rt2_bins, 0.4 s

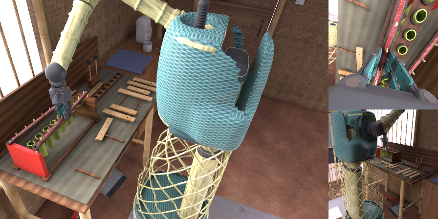R 594 227 237, -1 -1 -100, 100 1 -1, 20. Base. Camera -59 1007 1084, 16 -75 -64, -95 -28 10

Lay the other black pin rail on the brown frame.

0 128 129 123 128 128 128 228 128 128 128
